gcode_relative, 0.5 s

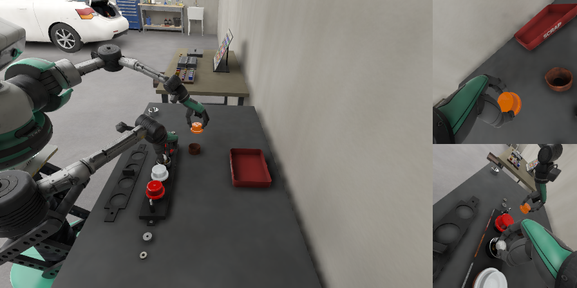R 532 36 72, 1 0 -100, 16 99 0, 16, tips 15 32 124, 24 65 126, 7 61 125, -10 43 56, -22 42 51. L 642 293 58, 0 0 -100, -100 0 0, 41, tips 15 -20 124, 24 -75 125, 7 -76 125, -10 -42 56, -22 -42 51. Base. Camera 690 -605 596, 5 81 -58, 100 -2 5

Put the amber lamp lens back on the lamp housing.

T1 G91 G1 X-0.1 Y0.0 Z-8.1 A0.0 B0.0 C-8.5 S0.8
T1 M100 (thumb) 0.7 1.5 -0.9
T1 M100 (middle) -0.1 -1.5 -0.6
T2 G91 G1 X0.3 Y0.2 Z0.2 A0.0 B0.0 C0.0 S26.4
